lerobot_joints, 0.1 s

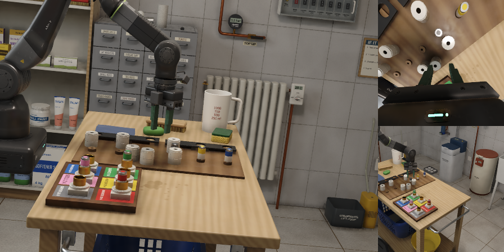R joints 6 37 86 0 58 -58, 546 -119 973, 0 -1 -100, 78 -62 0, 40. Torso joints 476. Base. Camera 502 -1957 1447, 7 97 -24, 99 -4 10
{"j1.pos": 6.2, "j2.pos": 36.6, "j3.pos": 85.6, "j4.pos": -0.4, "j5.pos": 57.8, "j6.pos": -57.6, "grip.pos": 37, "t1.pos": 475.6, "forward.pos": 0.0, "left.pos": 0.0, "turn_left.pos": 0.0}

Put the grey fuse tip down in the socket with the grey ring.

{"j1.pos": 1.5, "j2.pos": 40.4, "j3.pos": 81.3, "j4.pos": 0.2, "j5.pos": 58.5, "j6.pos": -63.8, "grip.pos": 37, "t1.pos": 475.6, "forward.pos": 0.0, "left.pos": 0.0, "turn_left.pos": 0.0}
